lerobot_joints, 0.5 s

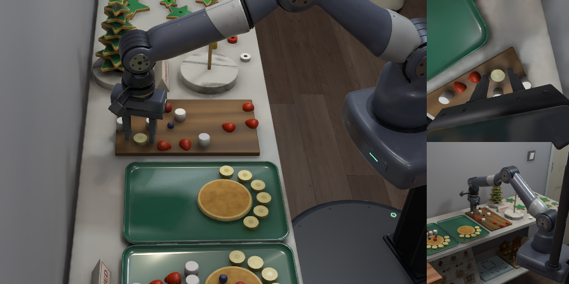R joints 9 63 46 0 71 -69, 670 -99 31, -1 0 -100, 86 -51 -1, 43. Torso joints 505. Base. Camera 987 1022 1081, -30 -68 -68, -93 36 5
{"j1.pos": 9.3, "j2.pos": 62.9, "j3.pos": 46.1, "j4.pos": 0.1, "j5.pos": 71.4, "j6.pos": -68.9, "grip.pos": 40, "t1.pos": 505.3, "forward.pos": 0.0, "left.pos": 0.0, "turn_left.pos": 0.0}

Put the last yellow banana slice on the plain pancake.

{"j1.pos": 9.3, "j2.pos": 62.8, "j3.pos": 47.0, "j4.pos": 0.1, "j5.pos": 70.1, "j6.pos": -68.9, "grip.pos": 26, "t1.pos": 505.3, "forward.pos": 0.0, "left.pos": 0.0, "turn_left.pos": 0.0}
